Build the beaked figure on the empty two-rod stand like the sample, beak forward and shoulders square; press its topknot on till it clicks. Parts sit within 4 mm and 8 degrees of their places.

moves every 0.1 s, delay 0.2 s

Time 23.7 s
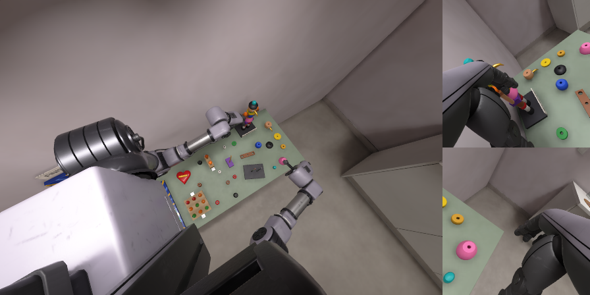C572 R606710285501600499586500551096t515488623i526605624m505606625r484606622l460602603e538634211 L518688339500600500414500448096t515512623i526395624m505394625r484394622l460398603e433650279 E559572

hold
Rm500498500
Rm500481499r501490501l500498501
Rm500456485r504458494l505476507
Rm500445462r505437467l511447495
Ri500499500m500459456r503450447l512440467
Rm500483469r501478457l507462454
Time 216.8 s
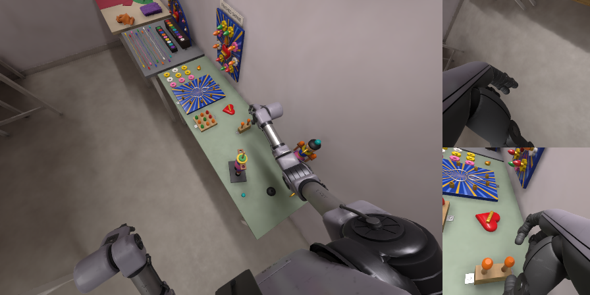C566 R548690386477597498503502600030t515515608i524577610m505543574r489540566l473538559e572639282 L415666222492590457542464417096t515512623i526395624m505394625r484394622l460398603e469652167 E472566

R501511506
hold
hold
hold
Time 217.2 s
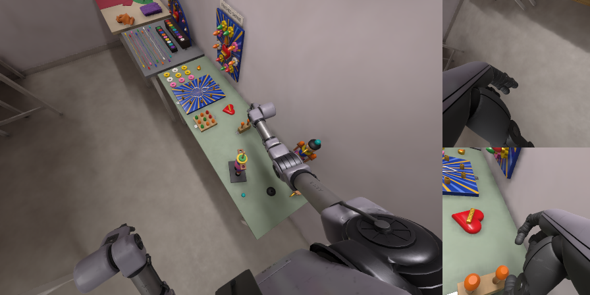C566 R549698395479598502517501599030t515515608i524577610m505543574r489540566l473538559e564634290 L415666222492590457542464417096t515512623i526395624m505394625r484394622l460398603e469652167 E472566

R499501500
Rt500500501i500501502
Rt500496507i500507509
Rt500487514i501517515
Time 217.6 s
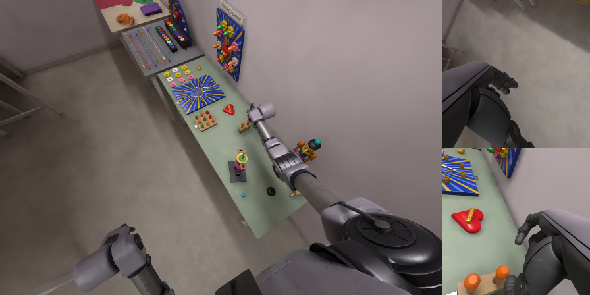C566 R549698394480598502517501599030t515515608i524577610m505543574r489540566l473538559e564634290 L415666222492590457542464417096t515512623i526395624m505394625r484394622l460398603e469652167 E472566

Rt500477513i502521512
Rt500478507i501516505
Ri501510500
Rt500494499
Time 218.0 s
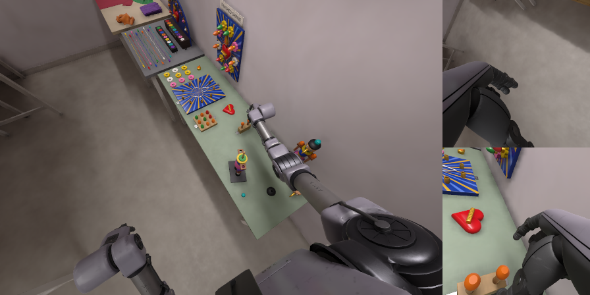C566 R549698394480598502517501599058t515497623i525598625m505543574r489540566l473538559e564634290 L415666222492590457542464417096t515512623i526395624m505394625r484394622l460398603e469652167 E472566

hold
hold
R500503499t501507502i500498501
R500505499500501500500t500510501i499495501
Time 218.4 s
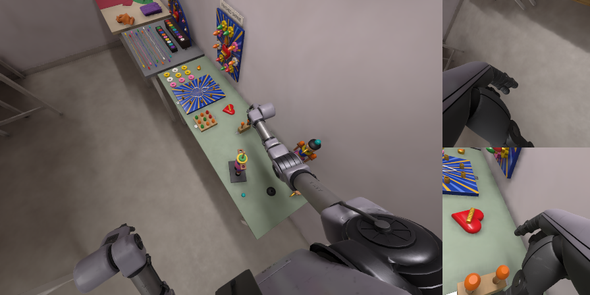C566 R549698394480598502517501599071t515488623i526605625m505543574r489540566l473538559e564634290 L415666222492590457542464417096t515512623i526395624m505394625r484394622l460398603e469652167 E472566

R500506499t500513501i499491501
R500506499t500512500i499490500
R500506499t500511500i499490500
R500506499t500511500i499491500
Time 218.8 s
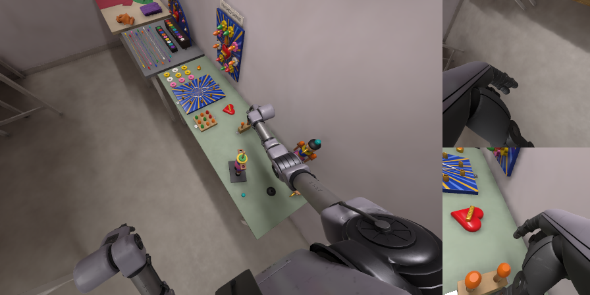C566 R549700394480598503518501598055t515500624i525597626m505543574r489540566l473538559e563634290 L415665222492590457542464417096t515512623i526395624m505394625r484394622l460398603e469652167 E472566

R500506500t500511500i499490500
R500506500t500511500i499489500
R500505501t500509500i499489500
R500506500t500506500i499489500
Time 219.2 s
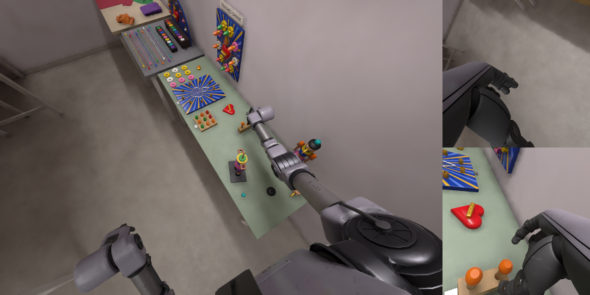C566 R550703394480598502518501598036t515513624i524584626m505543574r489540566l473538559e562633290 L415666222492590457542464417096t515512623i526395624m505394625r484394622l460398603e469652167 E472566

R500506500t500499500i500495500
R500506500t500501500i500496500
R500506500i500497500
R500506500t500506499i499492499m500500498r500500499l500500499
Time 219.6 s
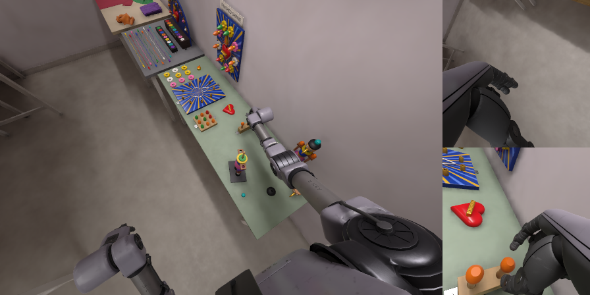C566 R549705394480598502518501598024t515519624i523573626m505543574r489540566l473538559e561632291 L415666222492590457542464417096t515512623i526395624m505394625r484394622l460398603e469652167 E472566

R500506500t500501500i500499500m500500501r500500501l500500501
R500505500i500502500m500500501r500500501l500500501
R501503500m500500501
hold
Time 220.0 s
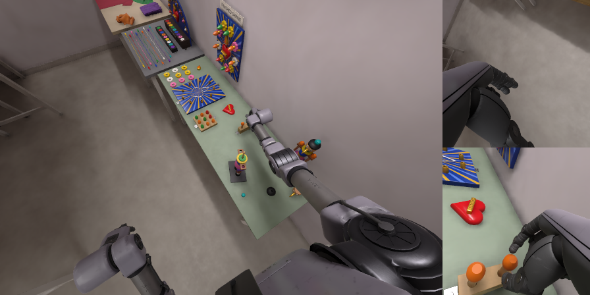C566 R549708394480598502518501598019t515522624i522569625m505543574r489540566l473538560e560631293 L415666222492590457542464417096t515512623i526395624m505394625r484394622l460398603e469652167 E472566

Rl500500499
hold
Rt500502500i500498500r500500499
Rt500505500i499495500
Rt500505500
Rt500505500i500495500
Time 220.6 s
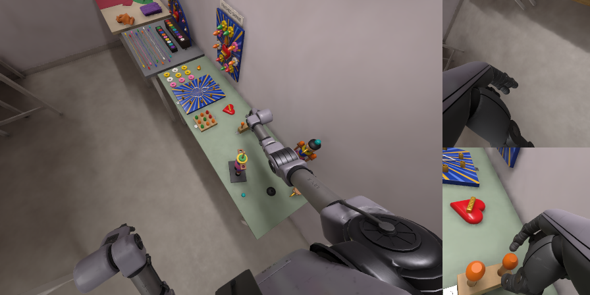C566 R550709394480598503518501598020t515522624i523571626m505543574r489540566l473538559e559630293 L415666222492590457542464417096t515512623i526395624m505394625r484394622l460398603e469652167 E472566

Rt500504500i500495500
Rt500504500i500495500
Rt500504500i500495500
Rt500501500i500498500
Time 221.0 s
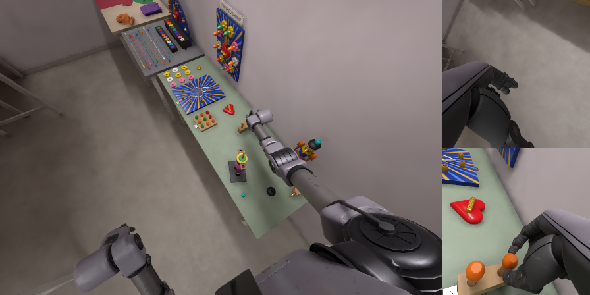C566 R550708394480598503518501598011t515528624i522564626m505543574r489540566l473538559e559630293 L415666222492590457542464417096t515512623i526395624m505394625r484394622l460398603e469652167 E472566

Rt501507498i500493497m500500499r500500499l500500499
Rt501513496i499487495m500500497r500500497l500500497
R500499500t502517495i499484494
R499490501m500500497r500500497l500500498
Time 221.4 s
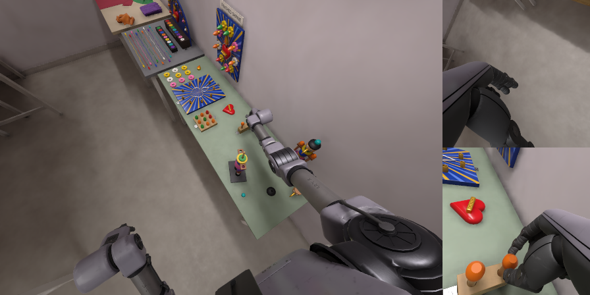C566 R550708394480598503518501598009t515529624i522562625m505543574r489540565l473538559e559630293 L415666222492590457542464417096t515512623i526395624m505394625r484394622l460398603e469652167 E472566

R500480501t503517495i499484494m500500497r500500497l500500498
R500472500m500500497l500500498
R500468499499499500500m500500497r500500497l500500498
R498466496499495501500
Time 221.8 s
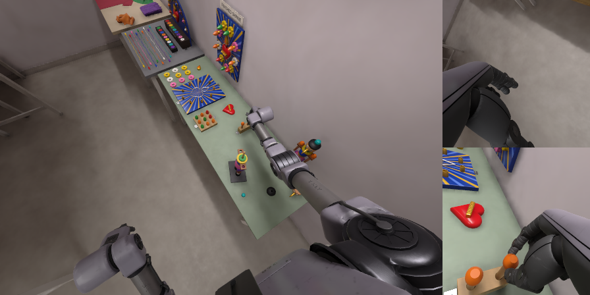C566 R550703394480598503518501598007t514530624i522561625m505544570r489540561l473538555e561632291 L415666222492590457542464417096t515512623i526395624m505394625r484394622l460398603e469652167 E472566

R497466491500490500500t504516495m500500497r500501497l500501498
R496466486500486500500
R494466483499483500500m500500497r500501498l500501498
R493465482499481501500
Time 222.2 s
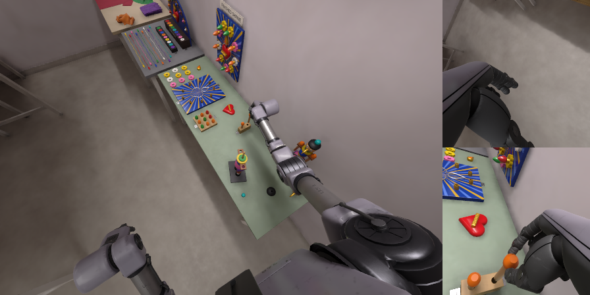C566 R549688391480598501508501600007t514530624i522561625m505544566r488541558l473538553e568636286 L415666222492590457542464417096t515512623i526395624m505394625r484394622l460398603e469652167 E472566

R493466481500481501500
R493466480500481500500m500501498r500501499l500501499
R493466480499481500500
R493467480499481501500
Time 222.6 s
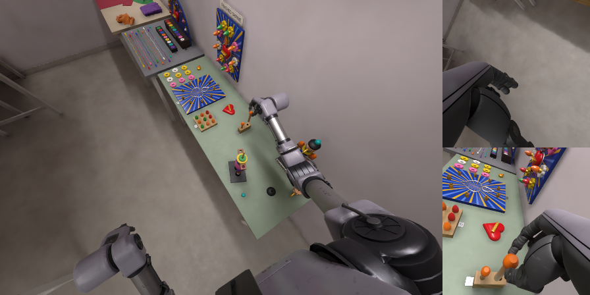C566 R546673383481598495481501598007t514530624i522561625m505544564r488542556l473539552e578638283 L415666222492590457542464417096t515512623i526395624m505394625r484394622l460398603e469652167 E472566

R492468478499482501500
R491470476499482501500
R491473474499482501500
R490474472500481500500
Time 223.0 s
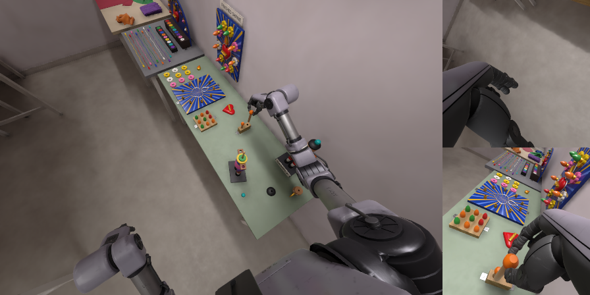C566 R542658373483598490455501589008t514530624i522561625m505545563r488542556l472540551e586636283 L415666222492590457542464417096t515512623i526395624m505394625r484394622l460398603e469652167 E472566

R489477469499481500500
R488482467499482501500
R488486466499482501500
R488491465499482501500
